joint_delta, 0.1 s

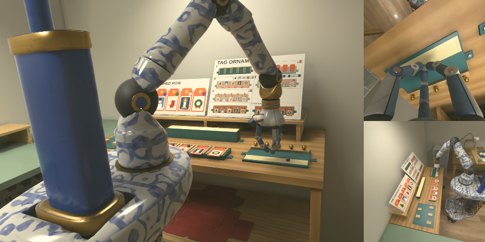R joints 42 39 8 105 -9 38 -59, 433 -271 898, -1 0 -100, 87 50 -1, 9, tips 0 -12 146, 10 6 146, -11 6 146. Torso joints 585. Base. Camera -490 -428 1248, 85 47 -24, 46 -88 -9

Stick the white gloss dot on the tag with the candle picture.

R456467501546503489546491t500505498i494496497m506497497 B500500500
